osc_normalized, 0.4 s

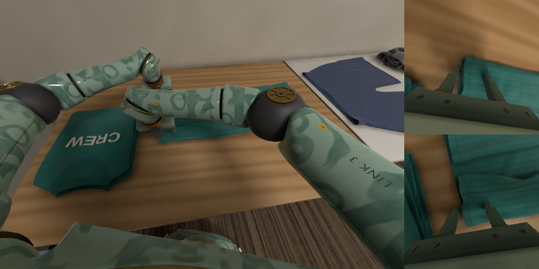R 480 202 20, 29 4 -95, 30 -95 5, 58. L 661 259 22, 30 3 -95, 30 -95 7, 57. Base. Head 9 54. Camera 189 11 447, 58 9 -81, 15 -99 0

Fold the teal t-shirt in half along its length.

[0.012, -0.005, -0.026, -0.001, 0.001, -0.013, 0.05, 0.014, 0.000, -0.038, 0.000, 0.000, 0.000, 0.06, 0.000, 0.000, 0.000, 0.000, 0.000]
